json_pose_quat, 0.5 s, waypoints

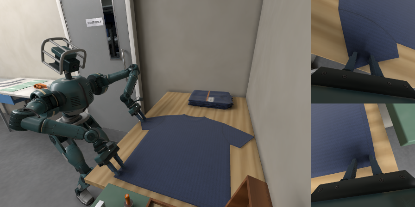R 654 -261 818, 57 7 -82, 11 -99 -1, 36. L 490 191 817, 55 15 -82, 26 -97 0, 36. Base. Camera 1112 -658 1402, -47 79 -40, 87 49 -6
{"right": {"position": [0.654, -0.261, 0.818], "rotation": [0.022, -0.953, -0.053, -0.298], "gripper": 0.036}, "left": {"position": [0.490, 0.191, 0.817], "rotation": [0.040, -0.946, -0.124, -0.297], "gripper": 0.036}, "base": [0.000, 0.000, 0.000]}

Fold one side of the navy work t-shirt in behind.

{"right": {"position": [0.653, -0.255, 0.815], "rotation": [0.022, -0.953, -0.053, -0.296], "gripper": 0.026}, "left": {"position": [0.489, 0.192, 0.813], "rotation": [0.042, -0.947, -0.125, -0.292], "gripper": 0.026}}
